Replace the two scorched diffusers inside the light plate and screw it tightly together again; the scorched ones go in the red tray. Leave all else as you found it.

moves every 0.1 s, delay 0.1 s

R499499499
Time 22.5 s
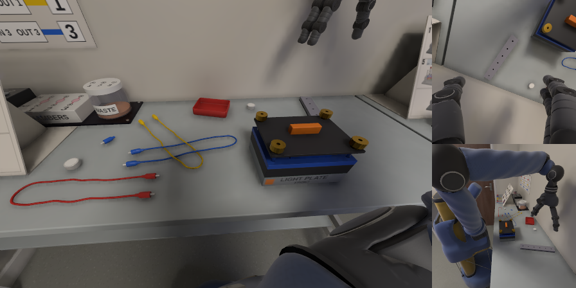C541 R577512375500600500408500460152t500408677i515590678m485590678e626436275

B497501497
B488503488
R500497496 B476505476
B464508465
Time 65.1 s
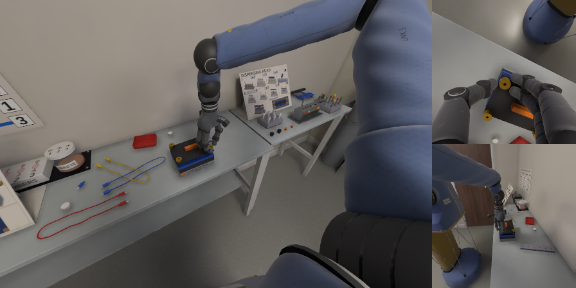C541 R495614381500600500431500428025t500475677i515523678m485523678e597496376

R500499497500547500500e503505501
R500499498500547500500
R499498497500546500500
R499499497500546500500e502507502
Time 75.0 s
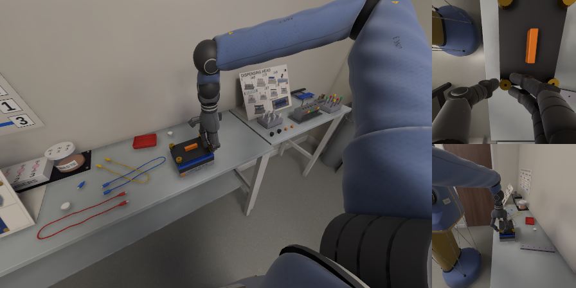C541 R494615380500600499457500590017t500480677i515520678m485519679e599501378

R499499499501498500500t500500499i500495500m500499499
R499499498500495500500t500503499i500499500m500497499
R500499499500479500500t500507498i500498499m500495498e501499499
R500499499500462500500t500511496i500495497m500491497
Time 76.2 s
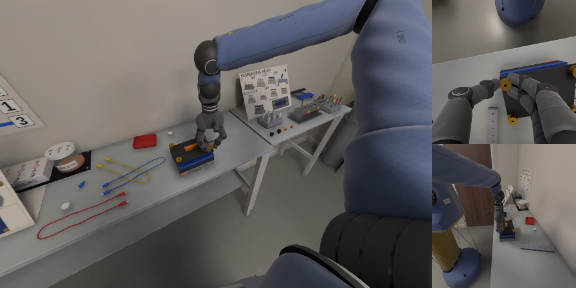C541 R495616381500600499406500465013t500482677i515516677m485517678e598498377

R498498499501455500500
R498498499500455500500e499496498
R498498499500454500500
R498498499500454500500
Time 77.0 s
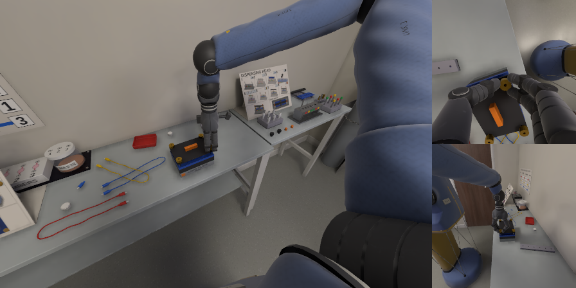C541 R494615382500600500520500402013t500482677i515516677m485517678e596492375

R498498497500453500500
R498498497500453500500
R498498497500452500500e500498499
R499498497500452500500e499494497
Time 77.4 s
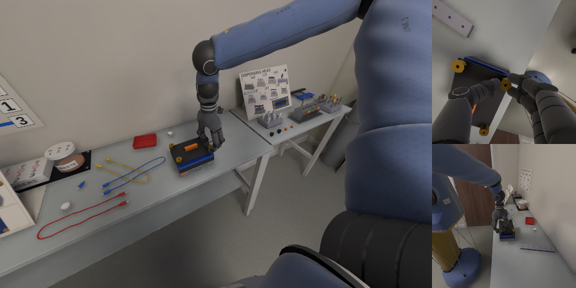C541 R494615382500600500580500441013t500482677i515516677m485517678e594490374

R499498497500452500500
R499498497500452500500e501496498
R500499497500453500500
R500498497500453500500e501496498
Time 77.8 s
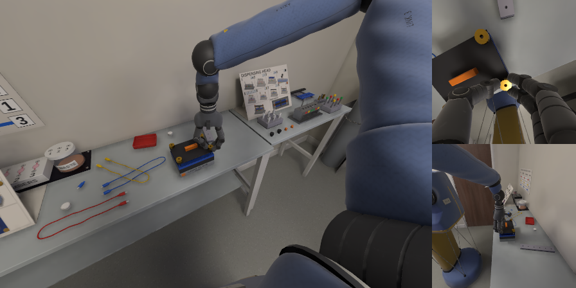C541 R493615381500600500599500511012t500482676i515516677m485518678e593487373

R500498498500452500500
R500498498500453500500e500495497
R500499498500454500500
R500498498500467500500
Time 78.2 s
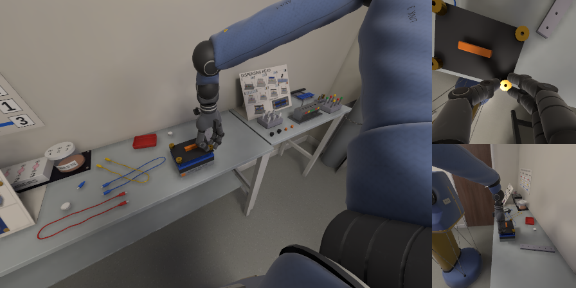C541 R494615381500600500567500574012t500482676i515516677m485518678e592484372

R500496498500486500500e505506502
Re505508503
hold
hold
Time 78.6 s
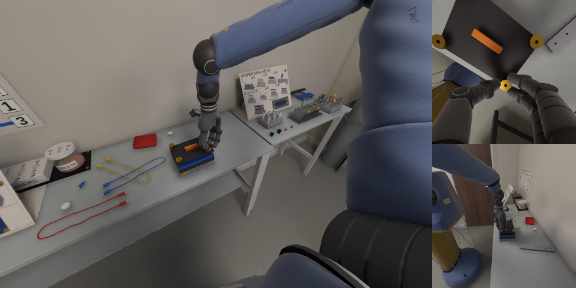C541 R494615381500600500550500587012t500482676i515516677m485518678e593485372

R499497499
R499493499
R499489498500502500500
R496486497500510500500
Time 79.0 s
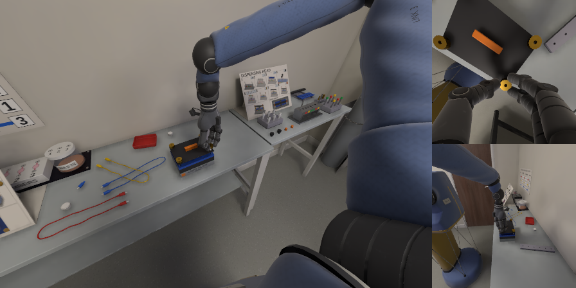C541 R494613381500600500550500586012t500482676i515516677m485518678e593484372

R490485496500518500500
R476488493500525500500
R463492490500530500500e467496508
R456496489500532500500e459496509
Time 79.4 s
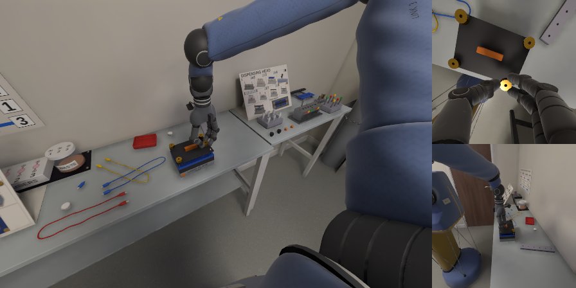C541 R486608379499600500575500567012t500482676i515516677m485518678e589483372

R456498487500533500500
R456499487500533500500
R457499487500533500500
R457499487501534501500e461505507
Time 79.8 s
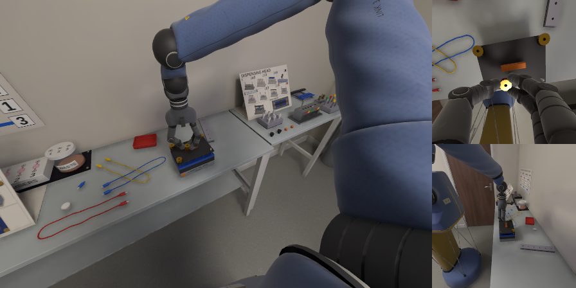C541 R467608374501600500598499522012t500482676i515516677m485518678e570482376

R456499487501534501500e461505505
R456498487500533501500e460507505
R458501488500533500500e462510506
R466509490500533501500e468515507
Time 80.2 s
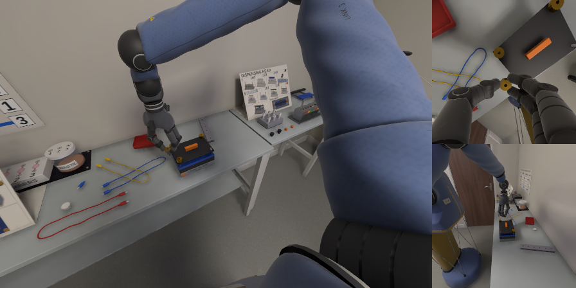C541 R448608368501600500596499471012t500482676i515516677m485518678e552483378

R475519492500533501500
R487529495501533501500
R496539498501532500500
R500543499500526500500
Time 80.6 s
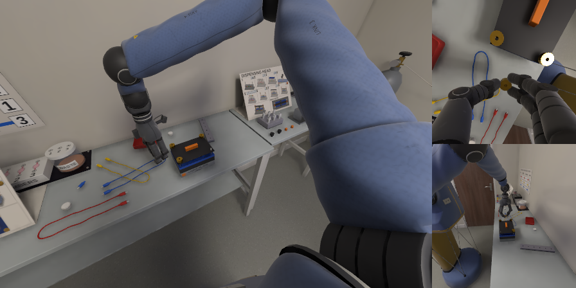C541 R439618366500600500569500427012t500482676i515516677m485518678e539491382

R500542498500519501500e494532512
R500534498501510501500
R500524498
R500515498
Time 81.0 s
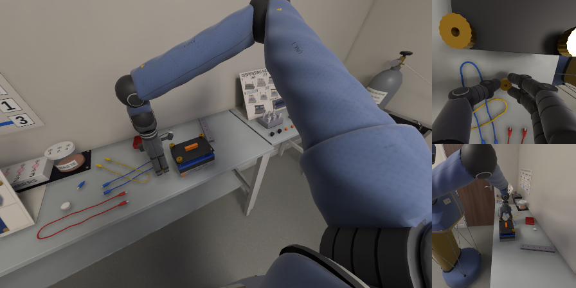C541 R439635366500600500550500413012t500482676i515516677m485518678e536504387

R500511498500500500500t500508497i500496499m500492498
Rt500503499i500498499m500497499
Rt500499500i500501500m500501500
R499499499t500498500i500502500m500502500
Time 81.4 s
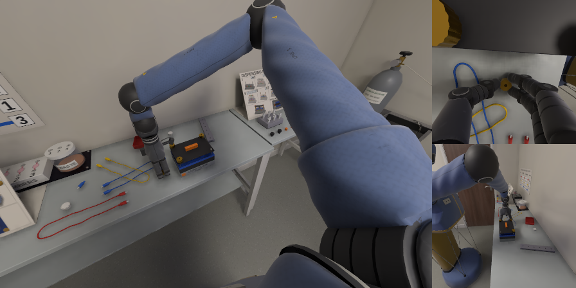C541 R439639366500600500549500413014t500481677i515517678m485518679e535508388

Rt500497500i500503500m500503500
Rt500496500i500504500m500504500
Rt500492500i500509500m500508499
Rm500506499
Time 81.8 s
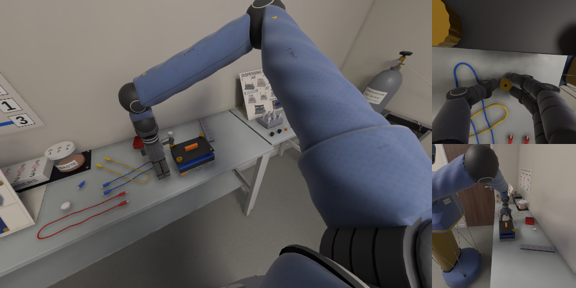C541 R439640366500600500550500413021t500478677i515520678m485522679e534508388

Rt500496500i500505500m500504500
Rm500501500
hold
hold
R500498499
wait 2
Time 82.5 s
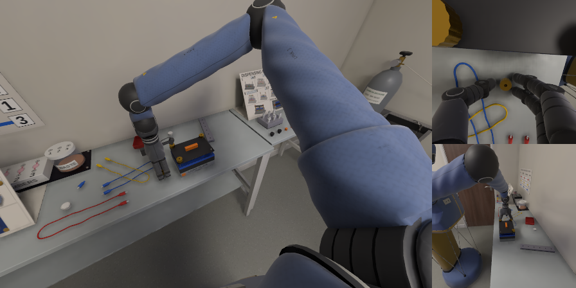C541 R439640366500600500550500413032t500472677i515526678m485527678e535508388

hold
R500491498
R500481498
R499471499
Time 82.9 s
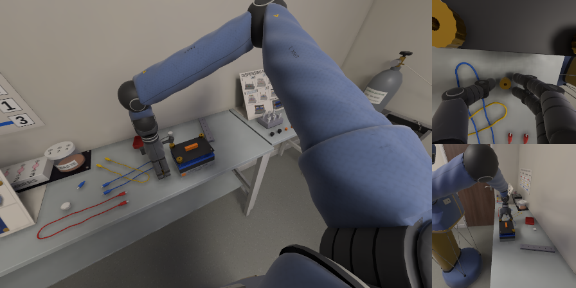C541 R439637366500600500550500413032t500472677i515526678m485527678e535508388

R499465499500504500500e507479493
R499465499500516500500
R499469499500528500500
R499471500500533500500
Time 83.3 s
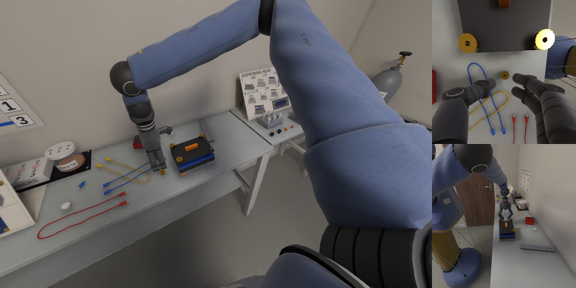C541 R439623366500600500534500406032t500472677i515526678m485527678e538499385

R500472499500534499500e505489496
R502474498500534499500e503475489
R506477497500534500500e508478490
R512483497500534500500e516493498
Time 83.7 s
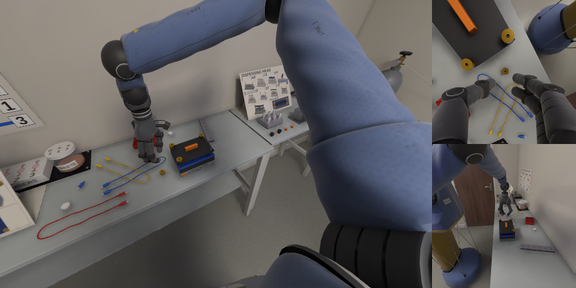C541 R440611366500600501482501402032t500472677i515526678m485527678e541492382

R518489497499534500500e520500501
R523494497499534500500e521490495
R526497495500534500500e523490495
R528498494500534500500e527501500
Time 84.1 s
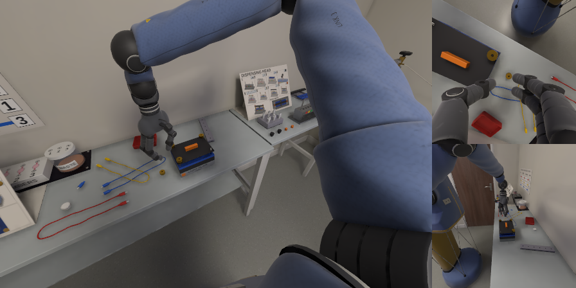C541 R449608365500600500435500424032t500472677i515526678m485527678e549488380

R529500494500533499500e530508504
R526502496500532499500e525510504
R521503497500530500500e521509503
R512503496499522500500e514509503
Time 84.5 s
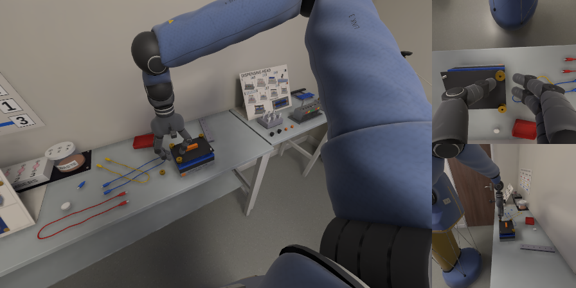C541 R461609363500600500406500465032t500472677i515526678m485527678e561489381

R504503497499514499500e505507503
R500502498500507499500
hold
hold
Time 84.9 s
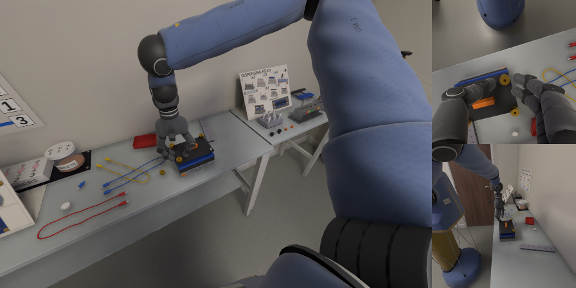C541 R463610363500600500401500484032t500472677i515526678m485527678e564491382

R500498499500500500500
hold
hold
hold
R499505498
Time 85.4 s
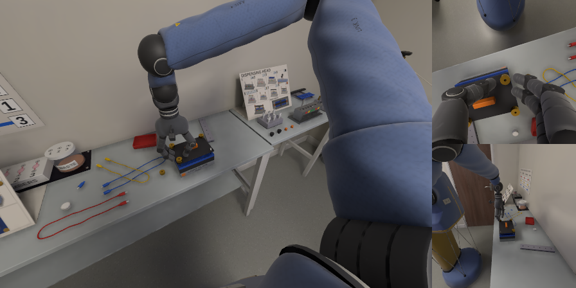C541 R463610363500600500401500484032t500472677i515526678m485527678e564491382

R500511499t500502500i500498500m500497500
R500513499t500505499
R500511499t500504500i500497500
R500506498500499500500t500505500i500496500m500495500
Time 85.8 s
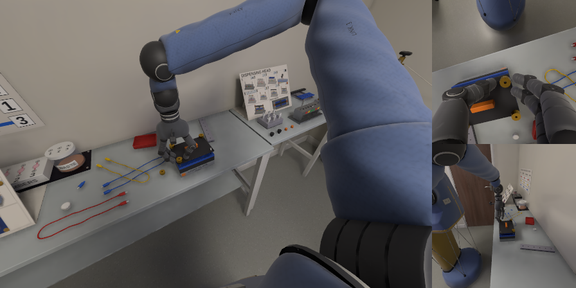C541 R463614363500600500401500484029t500474677i515525678m485525678e564494383

R499501498500498500500t500504500i500496500
R499499499501498500500t500505500i500496500m500495500
R500499499501498500500t500505500i500496500m500495500
R500498499500498500500t500499500i500496500m500495500
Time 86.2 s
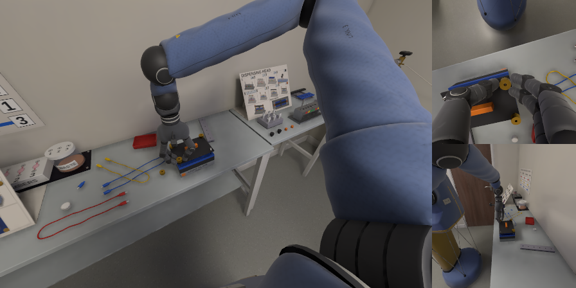C541 R463616363500600500402500482019t500479676i515521678m485521678e563495384

R499498499500498500500t500499500i500496500m500501500
R499499498500498500500t500501499i500501500m500499499
R500499498500494500500t500508498i500496499m500494498
R500499499500478500500t500513496i500493497m500490497e501496498
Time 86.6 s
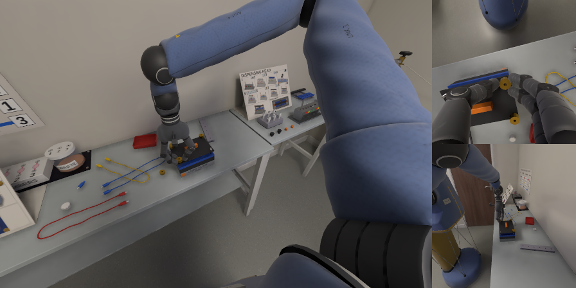C541 R463616363500600500402500479017t500479677i515518678m485520678e563495384

R499499500500462500500t500508497i500495498m500493498
R498498500500456500500t500508497i500495498m500492498e499495498
R498498499500454500500t500510496i500495498m500491497
R498498499500453500500t500512496i500494498m500490497e499494497
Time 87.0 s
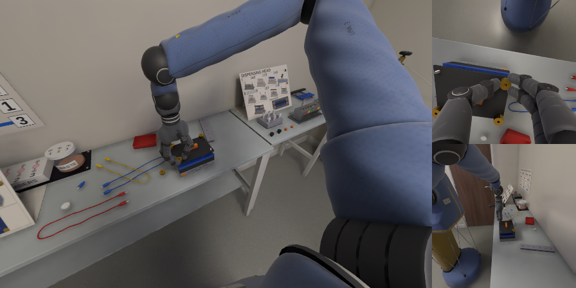C541 R463616363500600500424500435013t500482676i515517677m485518678e563492382

R498499499500453500500t500514495i500493498m500489496
R498498499500454500500t500516493i500491497m500487495e499494497
R498498499500454500500
R498499498500454500500e499494497
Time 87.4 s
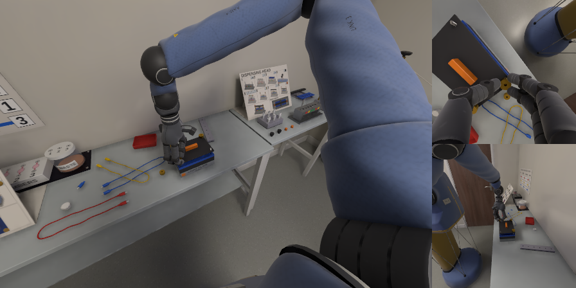C541 R463616364500600500486500401012t500482676i515516677m485518678e561489381

R498498498500454500500
R498498497500454500500
R498498497500453500500e499493497
R499498497500453500500
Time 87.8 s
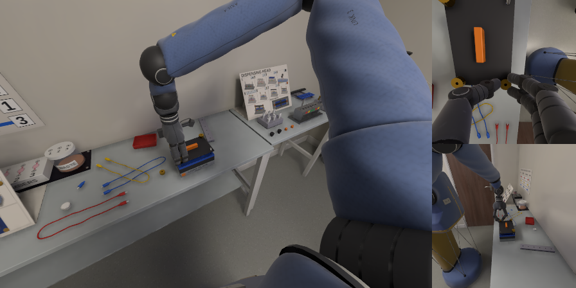C541 R462616364500600500554500416012t500482676i515516677m485518678e560486379

R499498497500454500500e499493496
R499499497500454500500
R500498497500454500500e500494497
R500498497500454500500
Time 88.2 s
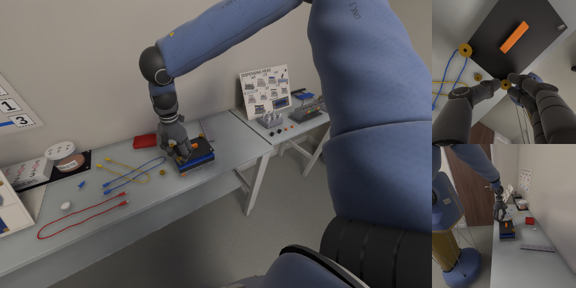C541 R462616363500600500593500464012t500482676i515516677m485518678e559482377

R500499497500454500500e500493496
R500498497500454500500
R501498497500454500500
R501498497500453500500e500493496
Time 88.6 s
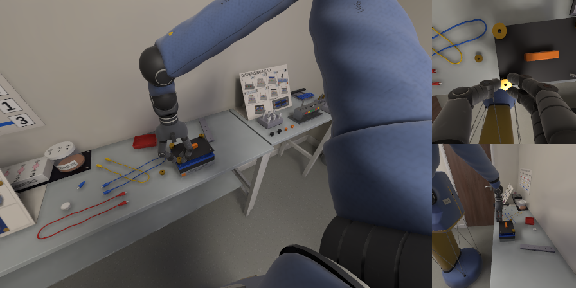C541 R462615363500600500591500542012t500483676i515516677m485518678e557478375

R501498498500453500500
R501498498500454500500e499493496
R501498498500454500500
R501498499500454500500e499493495
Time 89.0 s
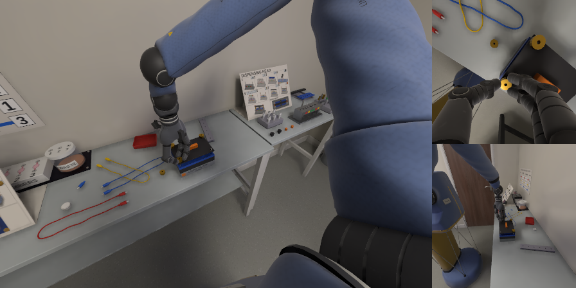C541 R462616362500600500540500591012t500483676i515516677m485518678e557475373

R501498499500454500500t500514494
R501498499500467500500t500507498i500496499m500494498
Rt500499500i500501500m500501500
Rt500498500i500502500m500502500
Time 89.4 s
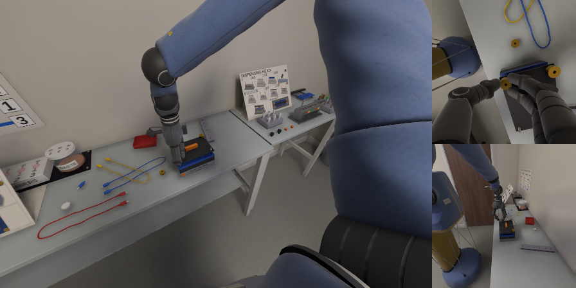C541 R463616362500600500478500598012t500482676i515516677m485518678e556472371

R500496499500502500500t500498500i500503500m500503500
R499496499500515500500t500497500i500504500m500504500
R499497499500533500500m500503500e501505503
R499499499500544499500
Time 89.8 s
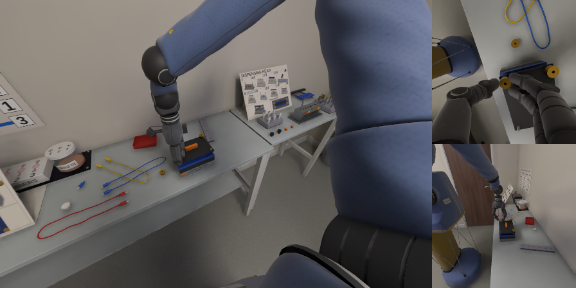C541 R463615362499600499486500599018t500479677i515519678m485521678e557472371

R498499499500547499500t500498500i500502500
R498500499501547500500e503511507
R499499499501546500500
R499498499500547500500t500499500e504509506
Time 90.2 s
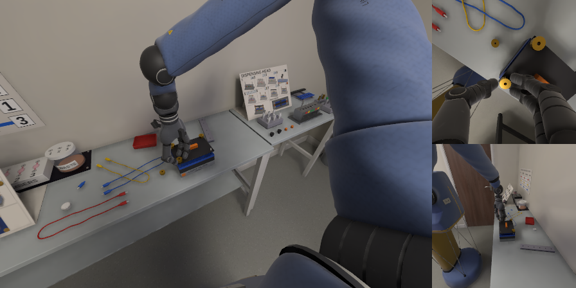C541 R462615363500600500553500585023t500477677i515522678m485523678e557475373

R498499500500547500500
R499500500500546500500e503510506
R499499499500547500500
R499498499501547500500
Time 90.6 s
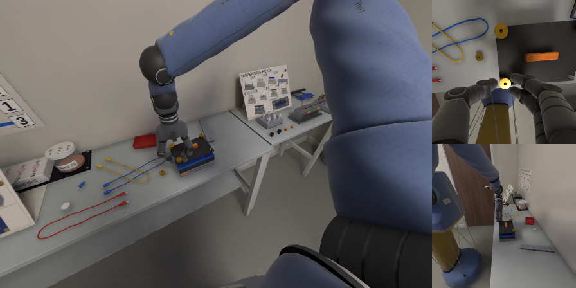C541 R462615363500600500596500529024t500476677i515522678m485523678e558479376

R500499500501546500500e503509505
R500499500500546500500
R500499499500547500500e504509505
R501499499500547500500
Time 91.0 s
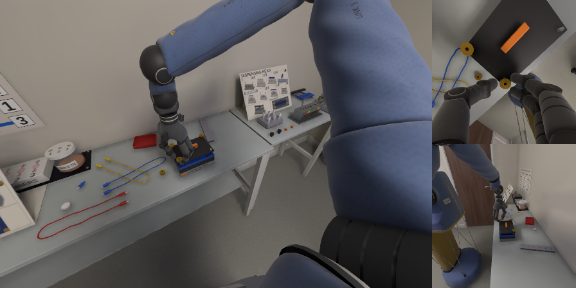C541 R462615363500600500591500458024t500476677i515522678m485523678e560483378

R500499499500546500500e502509504
R500499499500546499500
R500499499500547499500e503509505
R501499499500547500500
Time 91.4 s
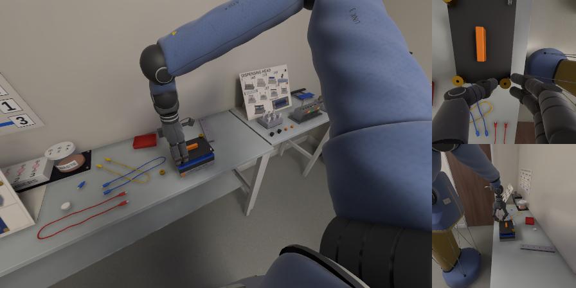C541 R462615364500600500540500408024t500476677i515522678m485523678e561486379

R501499498500546500500e505509504
R501499498500546500500
R500499498500547500500e503508504
R500499498500547500500
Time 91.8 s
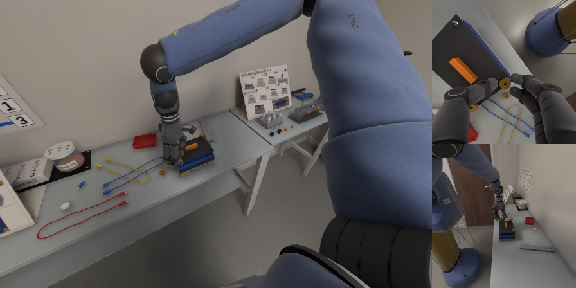C541 R463615364500600500470500405024t500476677i515522678m485523678e562489381

R500498498500547500500
R500499498500546499500e502508504
R500499498500546499500
R499499497501547500500e503509504
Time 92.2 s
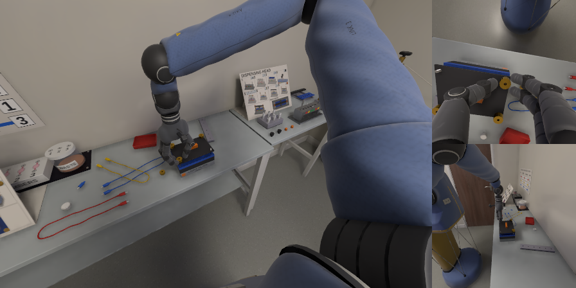C541 R463615363500600499414500449024t500476677i515522678m485523678e563493383

R500499497501547500500
R500499497500546500500e503507503
R499499498500546500500
R499499498500547500500e502508503
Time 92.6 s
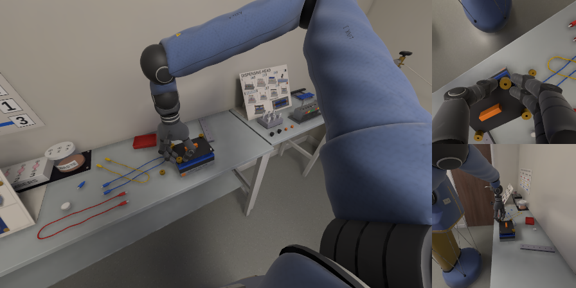C541 R463615363500600500402500518024t500476677i515522678m485523678e564495384

R499499498500547500500
R499499498500538500500
R499499498500519500500
hold
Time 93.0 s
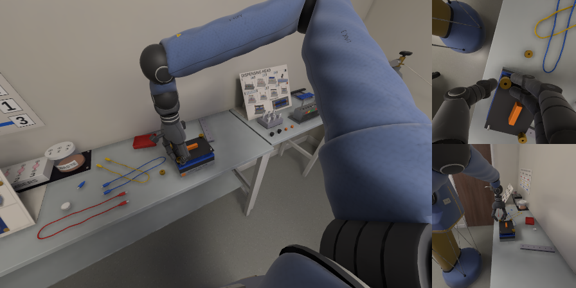C541 R463615362500600500434500575024t500476677i515522678m485523678e564499385

hold
R499500498500499500500t500503500i500498501m500496500
R499502499500498500500t500505500i500496500m500495500e501500500
R500501499500497500500t500505500m500495500
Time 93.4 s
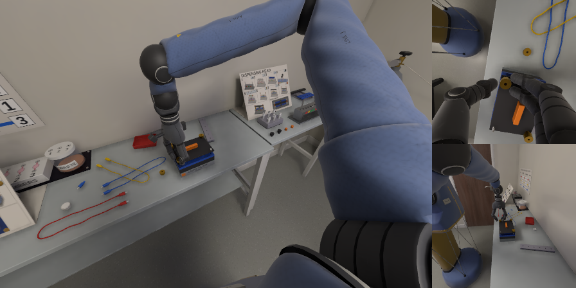C541 R463615362500600499437500578024t500476677i515522678m485522678e564499385

R500499498500497500500t500505500i500495500m500495500
R499499498500498500500t500501500i500495500m500499500
R499499499501495500500t500502499i500499500m500497499
R500499499500479500500t500506498i500497499m500494498
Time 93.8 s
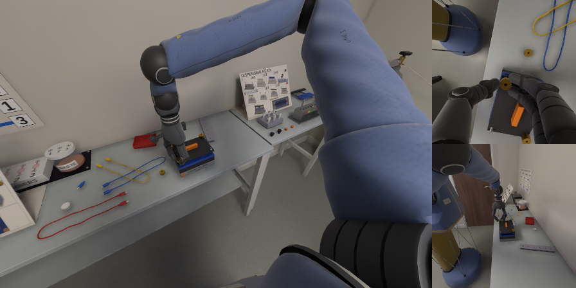C541 R463616362500600499434500575016t500481677i515518678m485519679e563498385

R500499499500462500500t500509497i500496498m500493498e502497499
R500499499500454500500t500509497m500493498
R500499499500453500500t500509496i500495497m500493497e501496498
R500499500500453500500t500510496i500494498m500491497
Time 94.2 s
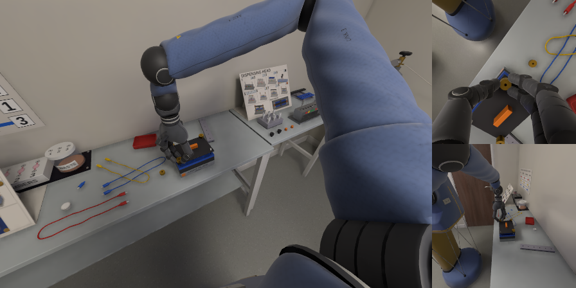C541 R463616363500600500406500535013t500482677i515517678m485518678e563497385

R499498500500453500500i500495498e500494497
R499498500500454500500
R499498499500454500500e499494497
R498498499500453500500
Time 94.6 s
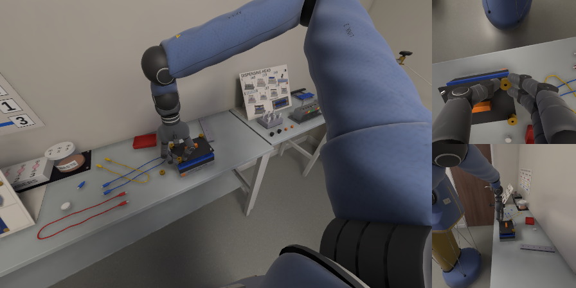C541 R463616363500600500406500465013t500482676i515516677m485518678e563494383

R498498499501453500500e498494497
R498498499501453500500
R498498499500453500500e499495497
R498498499500454500500
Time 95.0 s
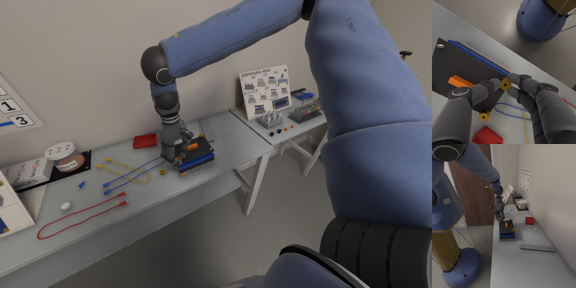C541 R463616363500600500453500411013t500481676i515516677m485517678e562491382

R498498498500454500500e499494497
R498498498500453500500
R498498498500453500500e498494497
R498499498500453500500
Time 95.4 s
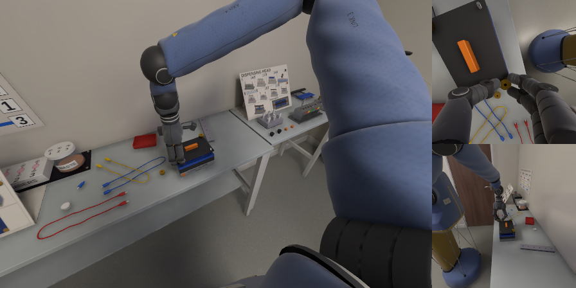C541 R462616364500600500523500403013t500481676i515516677m485517678e561487380

R498498497500454500500e498494497
R499498497500454500500
R499498497500453500500e498493496
R499498497500453500500
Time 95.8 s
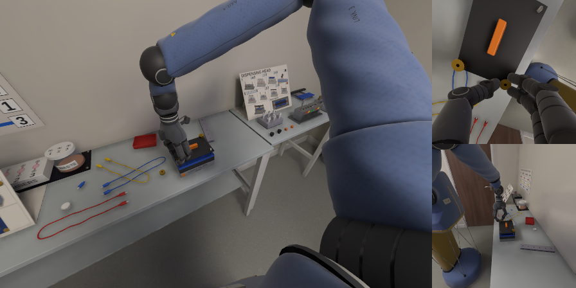C541 R462616363500600500582500442013t500481676i515516677m485517678e560484378

R499498497500453500500
R500498497500454500500e499493496
R500498497500454500500
R500498497500453500500
